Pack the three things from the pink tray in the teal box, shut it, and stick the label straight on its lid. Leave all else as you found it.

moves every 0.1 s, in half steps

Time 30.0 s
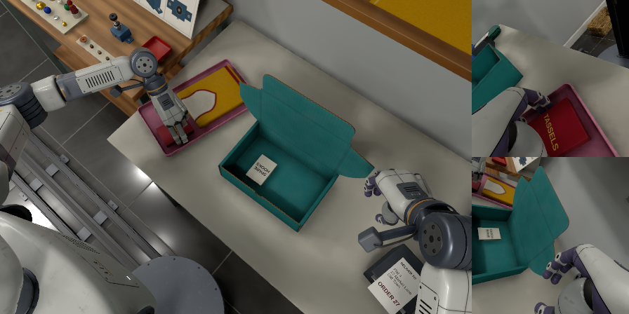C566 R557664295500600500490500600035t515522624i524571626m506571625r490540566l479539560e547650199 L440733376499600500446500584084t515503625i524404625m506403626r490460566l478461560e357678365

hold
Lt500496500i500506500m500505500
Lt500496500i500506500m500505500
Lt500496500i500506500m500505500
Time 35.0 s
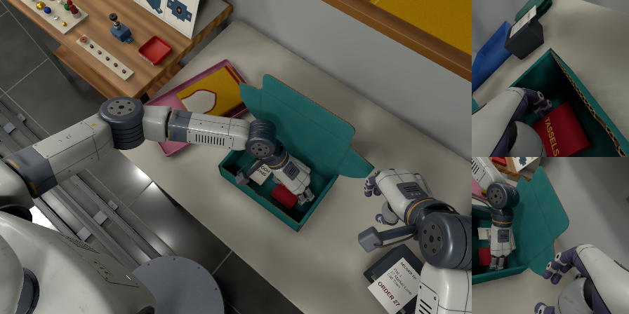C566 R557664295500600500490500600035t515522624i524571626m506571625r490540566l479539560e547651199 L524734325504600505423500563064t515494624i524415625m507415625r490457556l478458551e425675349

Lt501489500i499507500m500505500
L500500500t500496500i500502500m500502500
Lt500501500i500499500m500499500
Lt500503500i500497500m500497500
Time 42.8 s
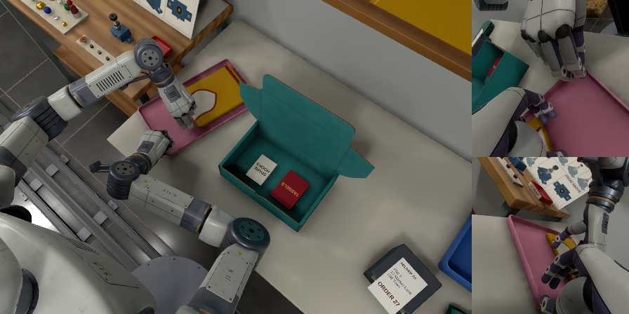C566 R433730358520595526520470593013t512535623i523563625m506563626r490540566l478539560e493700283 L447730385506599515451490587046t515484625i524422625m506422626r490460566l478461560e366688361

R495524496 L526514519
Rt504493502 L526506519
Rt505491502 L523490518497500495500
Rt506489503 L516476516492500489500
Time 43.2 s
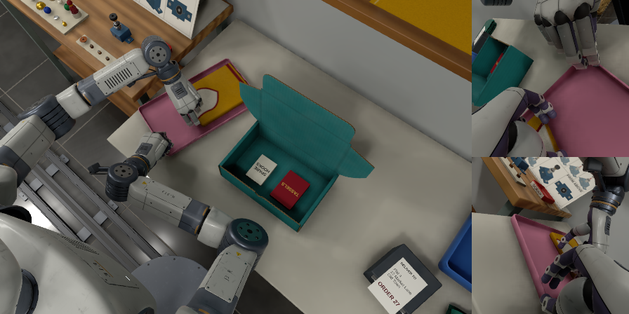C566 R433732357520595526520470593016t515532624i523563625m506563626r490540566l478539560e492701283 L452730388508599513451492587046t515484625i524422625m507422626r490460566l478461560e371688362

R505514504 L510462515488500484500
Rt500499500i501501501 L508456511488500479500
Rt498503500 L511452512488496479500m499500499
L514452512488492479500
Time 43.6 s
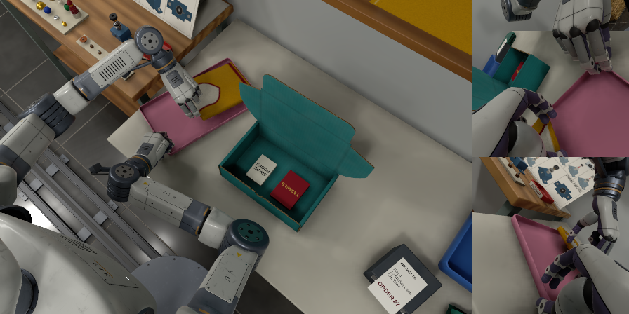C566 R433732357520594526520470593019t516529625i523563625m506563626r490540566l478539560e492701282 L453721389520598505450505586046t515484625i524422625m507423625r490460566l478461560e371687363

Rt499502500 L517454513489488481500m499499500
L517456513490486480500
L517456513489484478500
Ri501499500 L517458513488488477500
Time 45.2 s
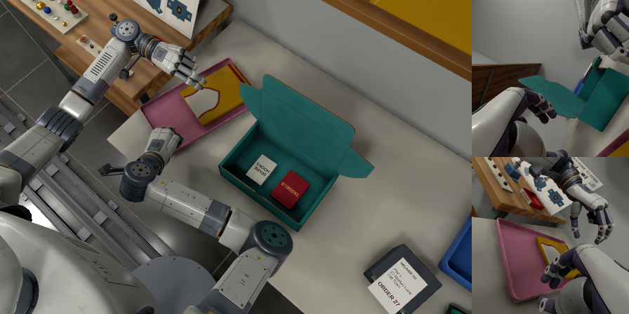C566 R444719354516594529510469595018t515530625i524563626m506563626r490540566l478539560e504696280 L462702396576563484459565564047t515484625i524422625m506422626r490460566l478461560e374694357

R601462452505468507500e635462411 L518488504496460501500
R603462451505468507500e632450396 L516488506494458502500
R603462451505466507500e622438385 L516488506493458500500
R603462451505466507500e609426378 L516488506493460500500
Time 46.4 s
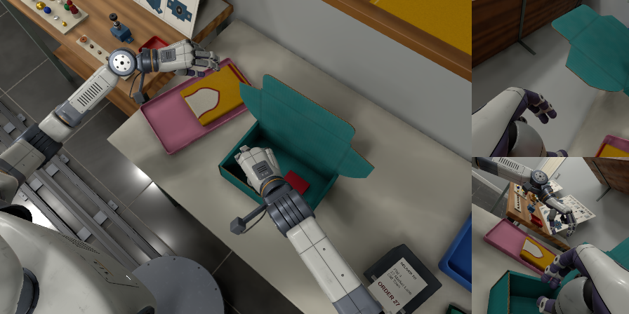C566 R497698328487592536458462582018t515530625i524563626m506563626r490540566l478539560e551652220 L470697402566572522426567506047t515484625i524422625m506422626r490460566l478461560e358701349

R561472471496482498500e497472455 L507494507489478505500
R559470470495480496500e494498460 L509494506487478507500
R565466463491476494500e494504460 L511494509486474505500
R576458458489474491500 L513494511483470507500
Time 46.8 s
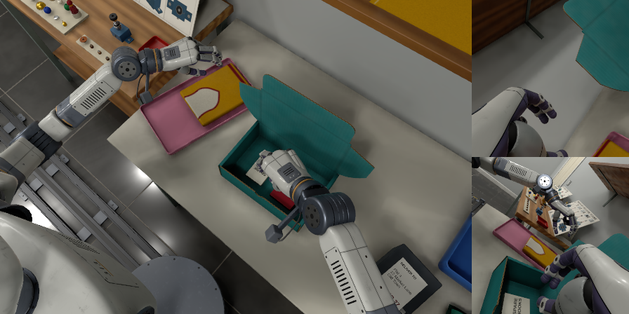C566 R510692321485594530446467578018t515530625i524563626m506563626r490540566l478539560e550648211 L472696404559576525424563488047t515484625i524422625m506422626r490460566l478461560e358700350

R585452454487470489500 L513494511485470506500e526508499
R590448450486470488500 L511494509485472506500
R568458461489476491500 L507496507491480504500
R535478480
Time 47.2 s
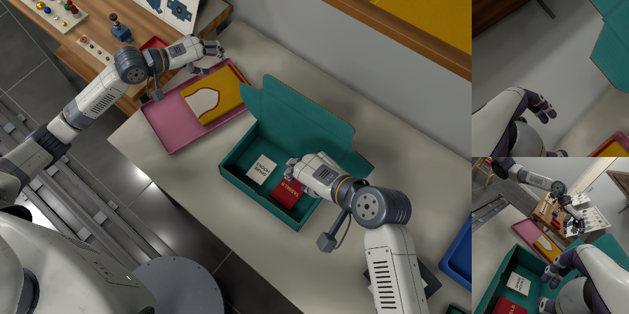C566 R525683313487597521432477569018t515530625i524563626m506563626r490540566l478539560e549646207 L474695405552581528425559471047t515484625i524422625m506422626r490460566l478461560e363702350

hold
R498500501
hold
hold
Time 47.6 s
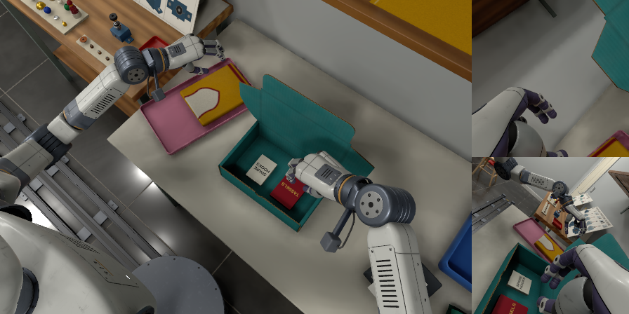C566 R525683313488597520431477569018t515530625i524563626m506563626r490540566l478539560e549646208 L473695405552581528425559471047t515484625i524422625m506422626r490460566l478461560e364702349

hold
R500502500
hold
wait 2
R478510511498508501500t500496500i500504500m500504500 L494506495501508504500
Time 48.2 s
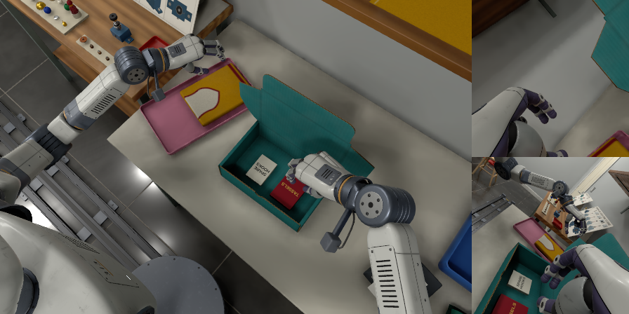C566 R525683313488597520431477569018t515530625i524563626m506563626r490540566l478539560e549646208 L474695405552581528425559471047t515484625i524422625m506422626r490460566l478461560e364702349

R453520524497516500500 L489510491504518509500
R425534536496526501500 L479516488506526515500
R409540545494532499500e508498541 L475522486507532517500
R402542548496536501500e510496555 L474524484508534519500
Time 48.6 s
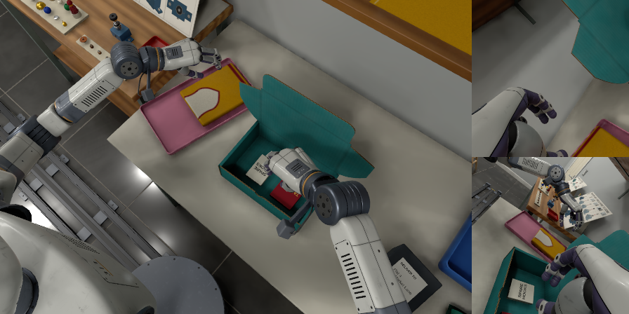C566 R511690320491598518445480581026t515526625i524567626m506567626r490540566l478539560e550647212 L469699402548585522415552488047t515484625i524422625m506422626r490460566l478461560e358697353

R398540551496536501500 L476522483508536519500
R400542549496536501500 L474524481507536520500
R400540552496536501500 L474520481507536520500
R401542551496536501500 L474522481508536519500
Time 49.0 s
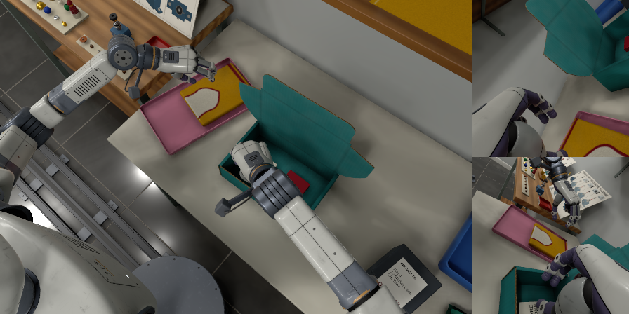C566 R491698329495599516465483592026t515526625i524567626m506567626r490540566l478539560e551648230 L464704399542589516409540512047t515484625i524422625m506422626r490460566l478461560e355692357

R402540553498538501500 L476522483508536519500
R402540553498538501500 L476524480508536519500
R401542551498538501500 L476524480507536520500
R401540551496538501500 L474522481507534520500
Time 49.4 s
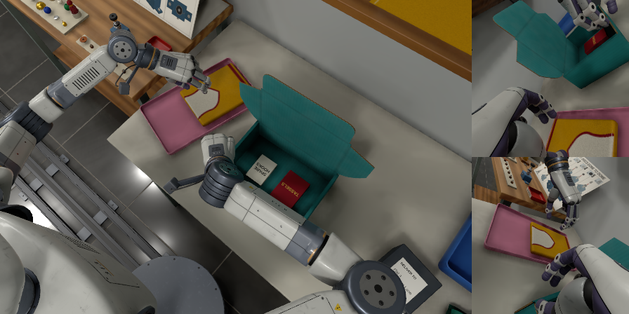C566 R472706339498599515489485598026t515526625i524567626m506567626r490540566l478539560e545660255 L459708395533593512411527535047t515484625i524422625m506422626r490460566l478461560e355689359

R400542552496538501500e417560631 L474522481508534519500
R400542552496536501500e405550625 L474522481508536519500
R400544549496536501500e394548613 L476524480508536519500
R403542550494536499500e386546602 L479524481507536520500
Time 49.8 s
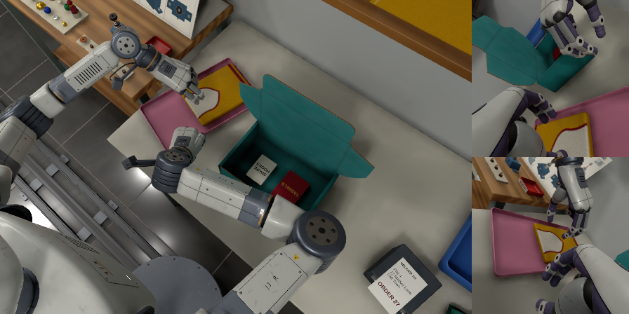C566 R453715349501599511514489598026t515526625i524567626m506567626r490540566l478539560e527671279 L454713391524596511419514557047t515484625i524422625m506422626r490460566l478461560e357686361

R405540549494536499500e379542589 L476524480507534520500
R414536542497530500500e390532569 L476522480510534520500
R432528532497524500500 L474522481510534520500
R462516520500514500500 L476522480508536519500
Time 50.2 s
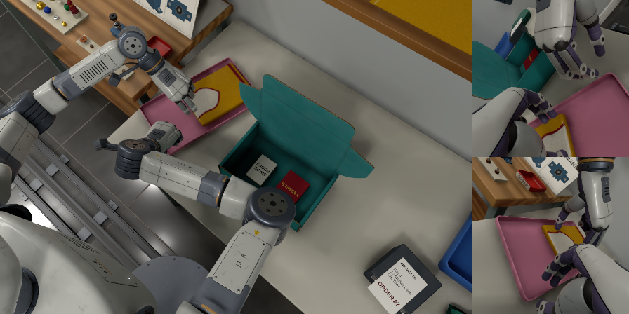C566 R438721357503600508532491594026t515526625i524567626m506567626r490540566l478539560e506678293 L449717387514598512434500575047t515484625i524422625m506422626r490460566l478461560e360684363

L478524479507536520500
L482520481507530517500
L487516485505524514500
L491508491503514508500
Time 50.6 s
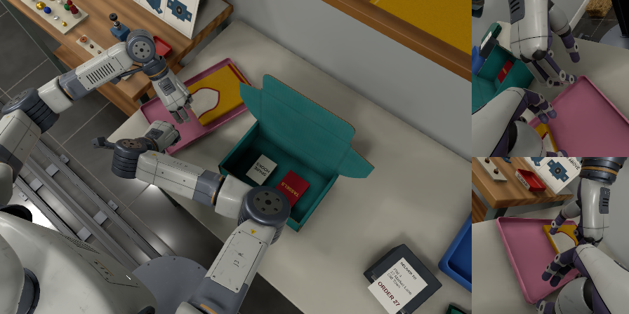C566 R437721357503600508533491594026t515526625i524567626m506567626r490540566l478539560e503679294 L445721384506599514450491586047t515484625i524422625m506422626r490460566l478461560e362683364

L496504498
hold
R500500500 L500500500
hold
R497510500
R497530500
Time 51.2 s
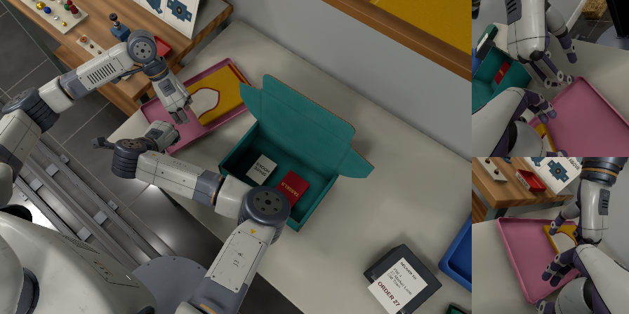C566 R437722357503600509533491594026t515526625i524567626m506567626r490540566l478539560e503679294 L445721384506599515451490587047t515484625i524422625m506422626r490460566l478461560e362683364

R497548500e487542482 L501506502
R496554498e484550477 L505520504
R493548497e483544480 L512534506
R492534496500500500500e485530486 L516546508
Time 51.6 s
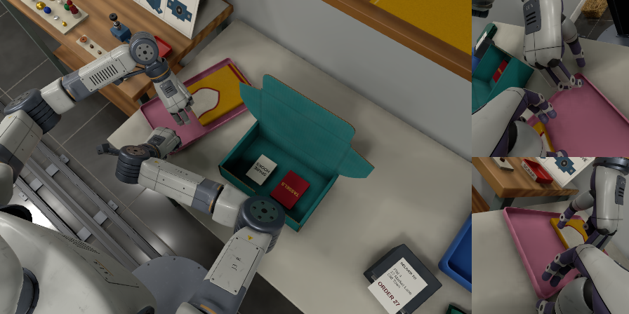C566 R436731357503600508533491594026t515526625i524567626m506567626r490540566l478539560e501687290 L446725385506599515451490586047t515484625i524422625m506422626r490460566l478461560e364684364

R492518496e489520491 L521544512
R495508496e494512495 L524534513
L526516516
L526506516
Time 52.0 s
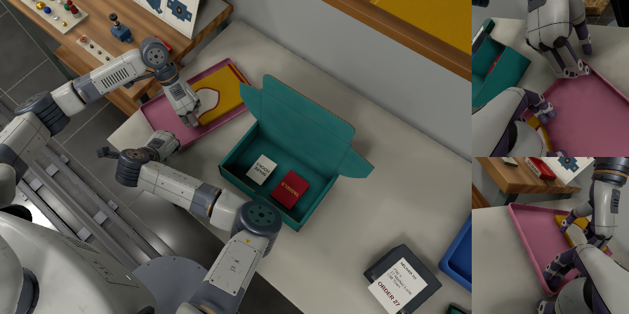C566 R435734356503600508533491594026t515526625i524568626m506567626r490540566l478539560e499689289 L450731387506599514451490586047t515484625i524422625m506422626r490460566l478461560e369686363

L522494516498500497500
L517482513494500492500
L514466512491500484500m500501499
Ri499497499 L513456511489500481500
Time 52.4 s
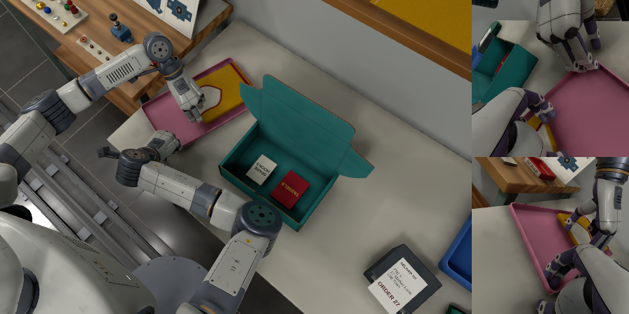C566 R436734356503600508534491594027t515526625i524571626m506567626r490540566l478539560e500689289 L454729389510599511451496587047t515484625i524422625m507422626r490460566l478461560e373685364

L511450512488498479500
Ri500494499 L511450512488494479500
Ri500493499 L513452511489490481500
L514452510490486480500
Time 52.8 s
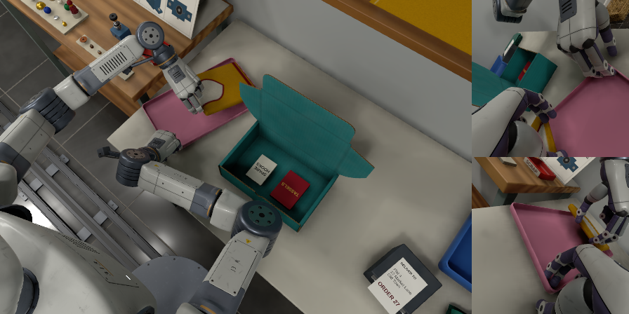C566 R436734356503600508534491594028t515526625i524571626m506567626r490540566l478539560e500689289 L456719391523597503449509586047t515484625i524422625m507422625r490460566l478461560e372684364

Ri500492498 L515454511490484480500
Ri500491498 L517454513489484478500m498500501
L514464512487494475500
Ri500491498 L511482512486508473500
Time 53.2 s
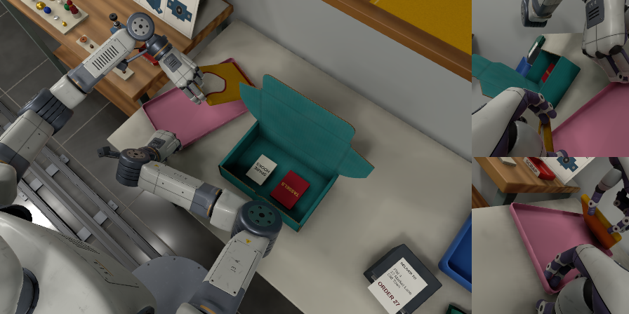C566 R436734356503600508534491594027t515526625i524569626m506567626r490540566l478539560e500689289 L459710393537593499445523580047t515484625i524422625m506422625r490460566l478461560e371684364

L507498510486520473500
Ri499492498 L507504510486524470500
L505498511485518469500
L505488511481506470500
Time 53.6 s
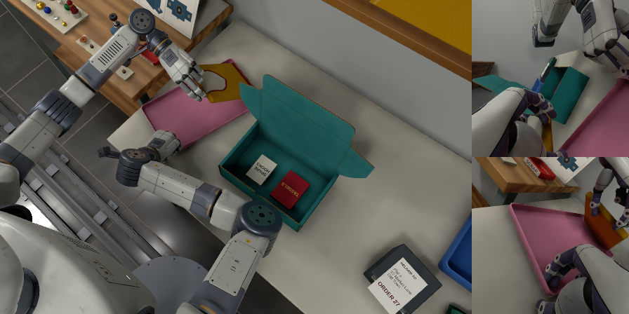C566 R436734356503600508534491594025t515526625i524565625m506567626r490540566l478539560e500689289 L461710394553583484462540583047t515484625i524422625m506422626r490460566l478461560e378685364

R497488500e497502500 L503480510476494470500m499501500
R501470502i500496499e499502498 L501476512475488469500m500501500
R513448498500494500500i500497499e516490498 L504478509479484474500t498501500m501500500
R533432491503488498500i500499500e544472496 L509478509483476480500
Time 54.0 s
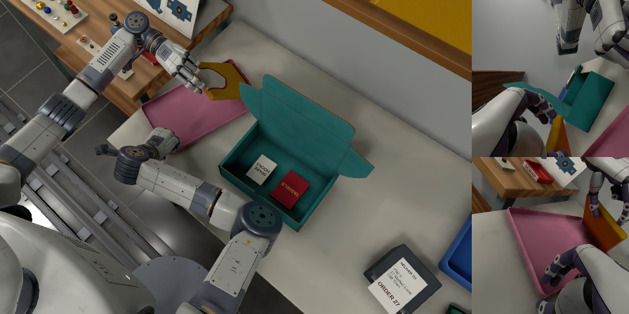C566 R436729356503600508533491594023t515526625i523561624m506567626r490540566l478539560e500689289 L462705396569568476467559574046t516484625i524422625m506423626r490460566l478461560e379687362

R559426482507480495500i500505501 L512482506487470489500t498500499e462532481
R579432470508472494500 L515484507491464494500e452534478
R591438462508466494500i500504501 L516486506493460497500e450532475
R594442460508464494500 L518488504493458500500
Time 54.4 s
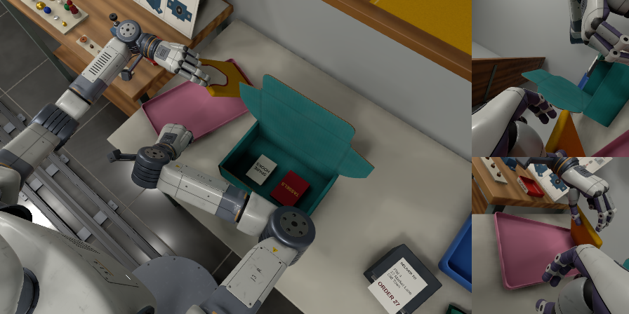C566 R450715352504599514516486598025t515526625i523566625m506567626r490540566l478539560e518681282 L465702398577563488455566560046t515484624i524422625m506422626r490460566l478461560e371694358

R594442460510462493500 L516488506494458502500
R594444460510462493500 L516488506494460502500
R594444460509464491500 L517488507494460502500
R594442460509464491500e583430386 L516490508490460503500
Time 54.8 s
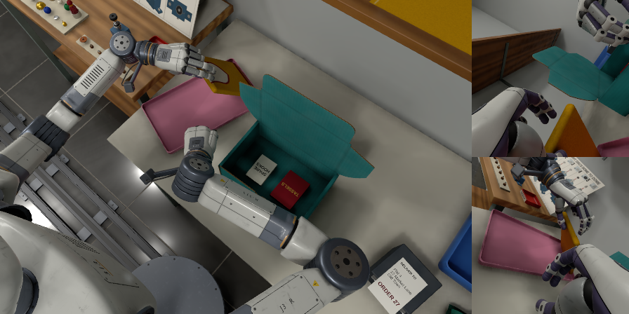C566 R468704344505598521490479597026t515526625i523567625m506567626r490540566l478539560e538671263 L468699400576565506440567543046t515484624i524422625m506422626r490460566l478461560e363698353

R594444460508464494500 L516490508486462505500t499500501
R596444458507462495500 L514492510483464507500
R597446457504464495500 L514492512483464507500
R596448456504464495500 L514494512481464508500
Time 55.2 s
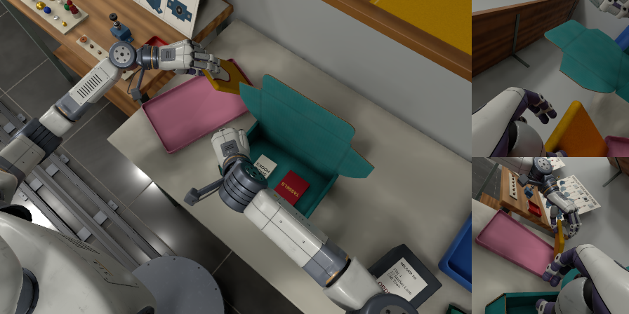C566 R486693336503596527465476591026t515526625i523567625m506567626r490540566l478539560e549656240 L471698402570569518429568519047t514485625i524422625m506422626r490460566l478461560e358698352

R595454454499466496500 L514494512481464508500
R595456451495468496500 L514492510481464508500
R597458450492468496500 L514492510481464508500
R596462446489468495500 L515492511481466508500
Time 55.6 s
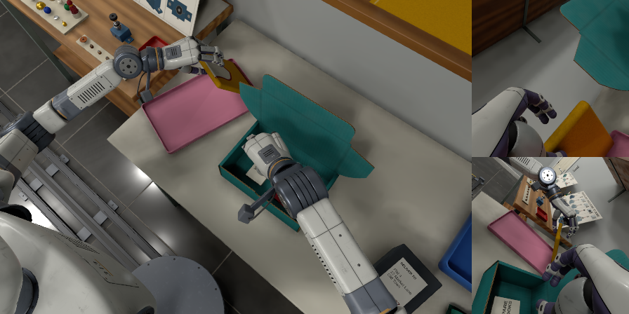C566 R505684327500597526446479582026t515526625i523567625m506567626r490540566l478539560e551647220 L473697404561576525423564493047t514485625i524422625m506422626r490460566l478461560e355694355

R595464444488468497500 L514492512483468507500t501500499e524508500
R592466444485470496500 L513494511485472506500
R572472456489476498500 L507496507490478503500
R539484475492486499500 L503498505t501499500
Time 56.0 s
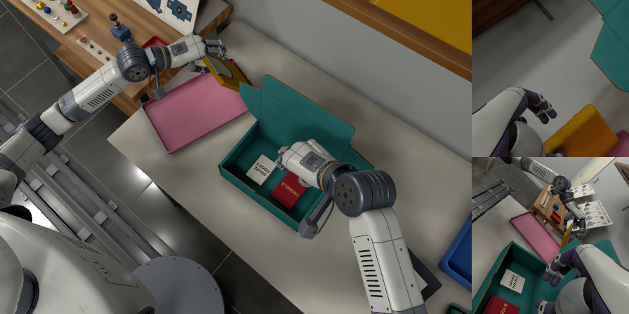C566 R523677316499598518431486571026t515526625i523567625m506567626r490540566l478539560e550645212 L475695406553580527424559473048t515485624i524422625m506422626r490460566l478461560e360696354

L500500503498496501500
Lt501498500
R498502501
R505500497500498500500 Lt500495500i500505500m500505500
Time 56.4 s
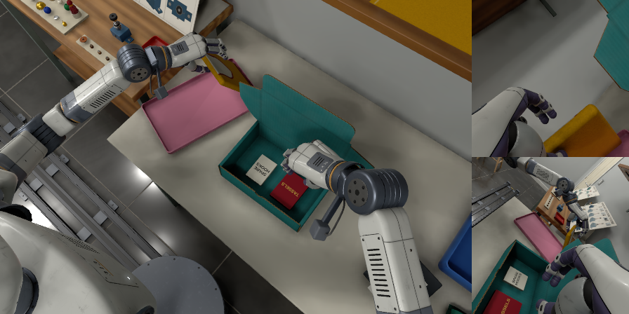C566 R524677315498599516430487570026t515526625i523567625m506567626r490540566l478539560e550644212 L475695407552581528425559471047t515484624i524422625m506422626r490460566l478461560e361697354

R536488479494488499500 L502500499497492502500
R570476460490478497500e500488497 L502502499491482504500t500496500i500505500m500506500
R592466446488472497500e502484499 L502502499486476505500t500496500i500505500m500506500
R596466441485470496500e502486506 L500500500487478507500i500505500m500506500
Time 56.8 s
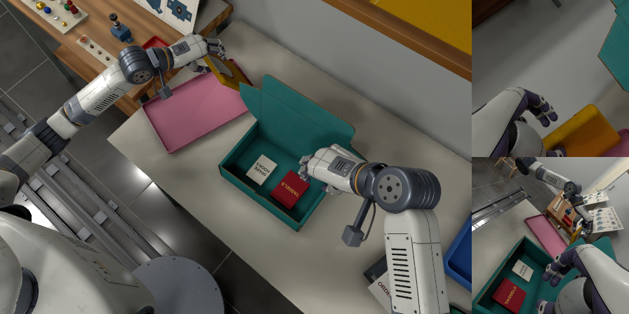C566 R535673309498599512422491561026t515526625i523567625m506567626r490540566l478539560e550643212 L475696406548583528427556461036t515480624i524429625m506429626r490460566l478461560e365699352

R596464441485470496500e501488519 L500500500492484503500t500496500i500505500m500506500
R592466446485472496500e502484523 Lt500496500i500505500m500506500
R581470455488474497500 Lt500496500i500505500m500506500
R562476463489480495500 L498500501t500496500i500505500m500506500
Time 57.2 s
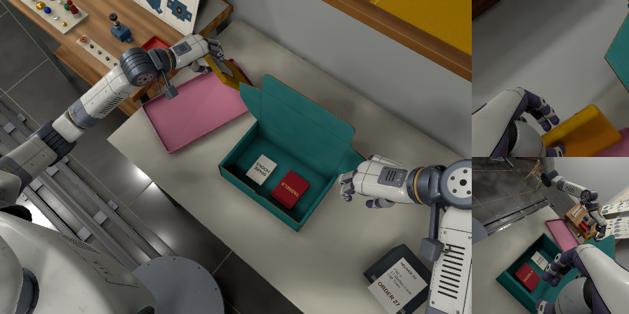C566 R552667298499600503411498546026t515526625i523567625m506567626r490540566l478539560e551640215 L475696406545585529429553454025t515476624i524435625m506437626r490460566l478461560e367701351

R536486479493488497500 Lt500495500i500505500m500506500
Lt500495500i500505500m500506500
Lt500495500i500505500m500506500
R500500500 L500496500t499500500i500506500m500501499
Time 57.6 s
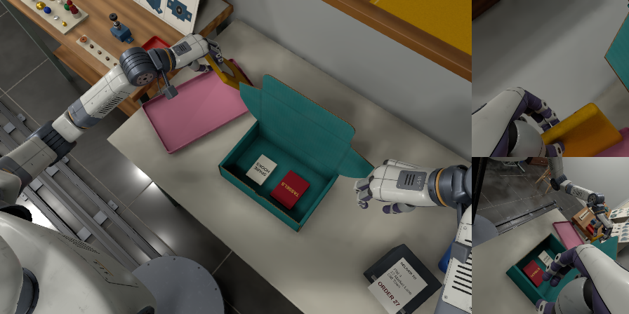C566 R557665295500600500409500541026t515526625i523567625m506567626r490540566l478539560e551639217 L475696407545585529429553454015t515473625i524442626m506443627r490460566l478461560e367701351

L498482497i500506500
L494462495i500506500
L491450494t501484496i499505497m500507497r500500499l501500499
L491448494t503472491i497509495m499512495r500500497l501500497
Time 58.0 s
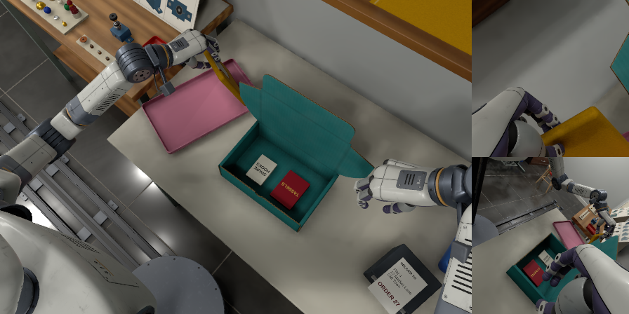C566 R557665295500600500409500542026t515526625i523567625m506567626r490540566l478539560e551639217 L474690406545585529429553454014t514474625i524446626m506443625r490460566l479461559e367699353

L493466497t505464486i496513493m499517492
L499484498t504467487r500500497l501500497
Lt503469488i497514494r500500497
L502498499500502500500m495515492r500500497l500500498
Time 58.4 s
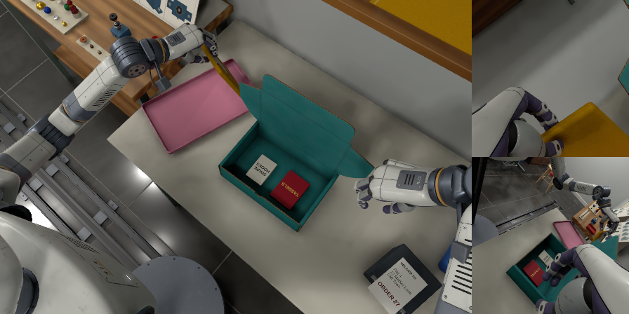C566 R557665295500600500409500542026t515526625i523567625m506567626r490540566l478539560e551639217 L473686405545585529429553454009t516470624i523446625m510445625r490460562l479461556e367698354

Lr500500497l500500498
hold
Lt504469487r500499497l500499498
L493494487498504501500
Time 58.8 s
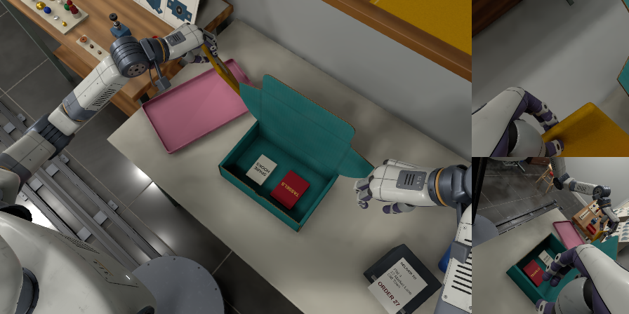C566 R557665295500600500409500542026t515526625i523567625m506567626r490540566l478539560e551639217 L473686405545585528428553455009t516470624i523446625m509446625r490460559l479460553e367697354

L486486466497510502500
L473474438495518503500i497513494m496516491r500499499l500499499
L462464416491526504500
L457458403489532505500
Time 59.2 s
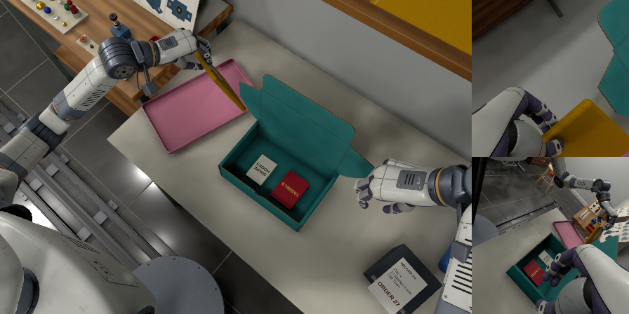C566 R557665295500600500409500542026t515526625i523567625m506567626r490540566l478539560e551639217 L469682395546587521423550461008t517470624i523445625m504447624r490459557l478459552e361695355

L455456399489532505500t502470487m501513493r499499499l500499499
L457456398489534505500
L457456398489534505500
L459456399489534505500
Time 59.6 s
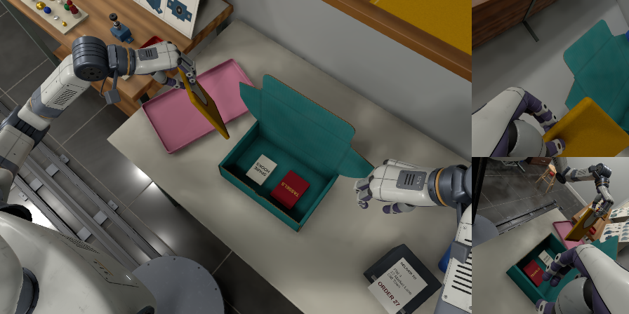C566 R557665295500600500409500542026t515526625i523567625m506567626r490540566l478539560e551639217 L460673375545589505414545475008t518470624i523446625m509447624r490458556l478458551e352690357

L463456396489534505500
L476462404490538503500t499469488m496513493r500499499
L497470421492540496500
L526480444496540488500
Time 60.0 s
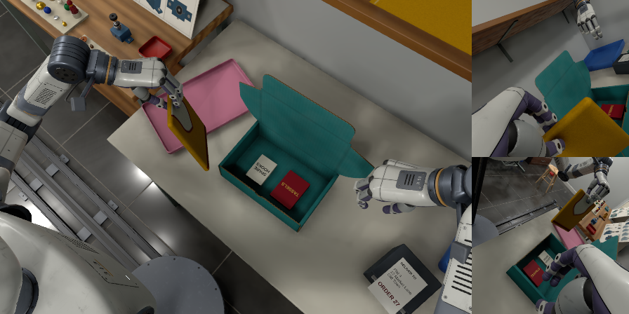C566 R557665295500600500409500542026t515526625i523567625m506567626r490540566l478539560e551639217 L456666356543590489410543494008t517470624i523446625m508447624r490457556l478458551e351687359

L554492469499538481500
L572502488501534477500
L583508502503532473500
L587512509505532472500
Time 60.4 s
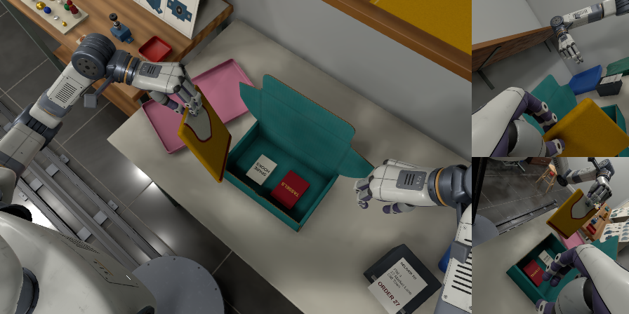C566 R557665295500600500409500542026t515526625i523567625m506567626r490540566l478539560e551639217 L468666351551583478418555516008t517470624i523446625m508447624r490457556l478458551e363692358

L589512510505532472500
L591516506503530470500
L597524502502528472500
L598540489501524474500
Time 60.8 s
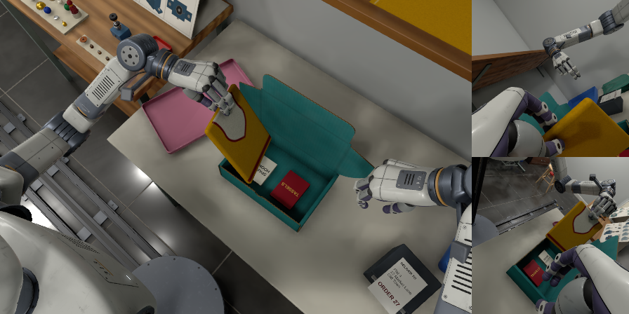C566 R557665295500600500409500542026t515526625i523567625m506567626r490540566l478539560e551639217 L487669353560573468435568533008t517470624i523446625m508447624r490457556l478458551e381697355

L593554475499516478500t499469487i498513494
L586568463494508482500
L581576455492502486500e540528459
L569582458491500487500t499469487i498511495m497514492e518522470
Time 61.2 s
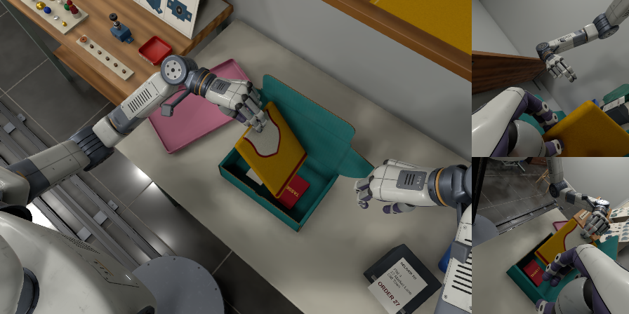C566 R557665295500600500409500542026t515526625i523567625m506567626r490540566l478539560e551639217 L504681346566564461446577535008t516470624i524446625m508446625r490457556l478458551e394702346

L549586469488498484500e510528463
L525586487486498480500e510542446
L503582500484500477500t502469487i497510496m503513493e506544439
L487576512488500484500
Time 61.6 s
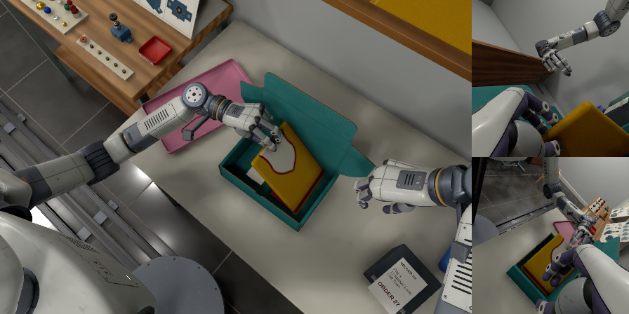C566 R557665295500600500409500542026t515526625i523567625m506567626r490540566l478539560e551639217 L511697342573552456456585528008t514470624i524447625m502446625r490457556l478458551e396709338

L476570517497500495500
L474560519505500507500t502470488m500515492
L477548516507500510500m499516491
L484534512506500508500
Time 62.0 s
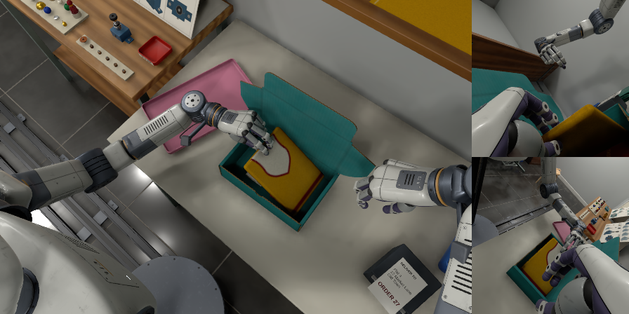C566 R557665295500600500409500542026t515526625i523567625m506567626r490540566l478539560e551639217 L507709345573552456456585528008t514470624i524447625m505446624r490457556l478458551e393711335

hold
L500506503502500503500t501468486
hold
hold
